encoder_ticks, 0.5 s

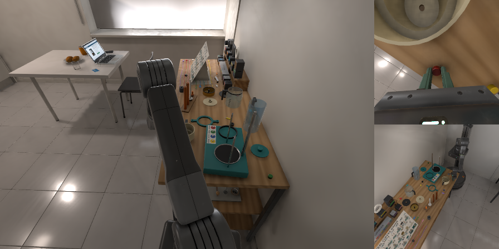R joints -29 63 78 0 39 67, 573 210 17, 0 0 -100, -62 -78 0, 21. Torso joints 529. Base. Camera -84 14 780, 76 12 -64, 15 -99 0
1719,2760,2935,2049,2496,2812,21,529,0,0,2048

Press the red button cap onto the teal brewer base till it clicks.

1724,2728,2938,2049,2525,2813,0,529,0,0,2048
